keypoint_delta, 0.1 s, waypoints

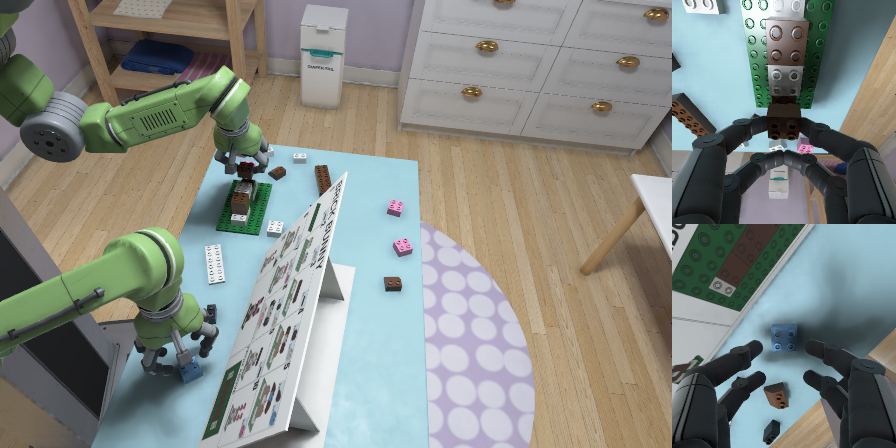R -208 728 340, 0 100 0, -84 1 -54, 42, tips 19 -29 147, 18 29 146, -18 29 147, -18 -28 147. L -152 681 771, 4 92 39, -100 0 9, 24, tips 18 19 145, 18 -21 146, -18 -5 140, -18 5 140. Base. Camera 1498, 5 75 66, 100 -7 0

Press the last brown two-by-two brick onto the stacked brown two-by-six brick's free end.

R500500500503501501495501497t500500500i500500500m500500500r500500500 L499521499514500498486500501t500467482i500547471m500528481r500472481 B500500500
